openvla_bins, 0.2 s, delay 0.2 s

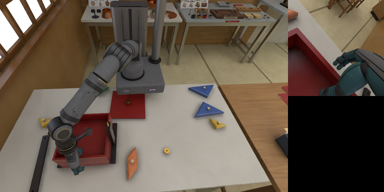R -268 270 612, -9 35 93, 11 94 -34, 56, tips 13 6 105, 20 75 105, 5 74 106. Base. Camera 754, 4 -64 -77

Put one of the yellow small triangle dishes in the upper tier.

162 118 124 128 129 129 115 128 129 128 128 128 128 128 125 128 128 128 128
